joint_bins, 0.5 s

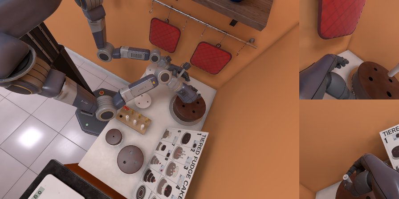R joints -12 43 -31 67 -24 -60 116, 691 38 229, 62 52 -59, 65 -76 1, 4, tips 15 33 124, 16 59 125, 7 45 63, -10 42 56, -22 42 51. L joints -30 13 37 83 16 -33 41, 619 154 111, 54 -63 -56, -76 -65 1, 96, tips 15 12 123, 21 -106 124, 4 -106 125, -13 -107 122, -28 -104 102. Torso joints 636. Base. Camera 461 -346 851, -1 40 -92, 96 25 10

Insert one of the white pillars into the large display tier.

119 160 132 50 138 183 130 0 129 128 129 128 128 128 128 128 128 128 128 128 128 128 128 128 128 128 129 128 128 129 255 128 128 128 128 128 128 128 128 128 128 128 128 128 128 128 128 128 128 128
